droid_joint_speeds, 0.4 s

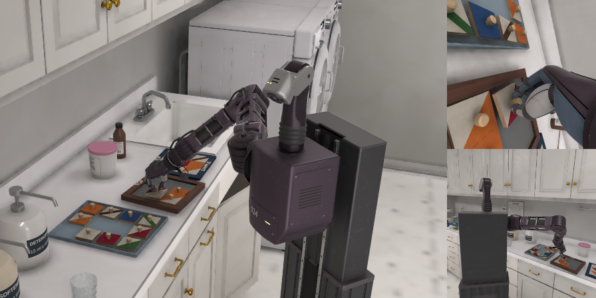R joints 73 129 -116 109 25 -23 48, 139 -614 908, -16 -36 -92, 91 -40 0, 8, tips 12 27 104, 21 47 106, 6 49 105, -8 34 50, -18 34 45. Torso joints 698. Base. Camera 879 1100 1865, -46 -79 -40, -87 49 4

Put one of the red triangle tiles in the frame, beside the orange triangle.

[0.10, -0.01, -0.05, -0.02, 0.02, -0.06, 0.09, 1.00, 0.002, 0.000, 0.002, 0.000, 0.000, 0.000, 0.000, 0.000, 0.000, 0.000, 0.000, 0.000, 0.000, 0.000, 0.000, 0.000, 0.000, 0.000, 0.000]
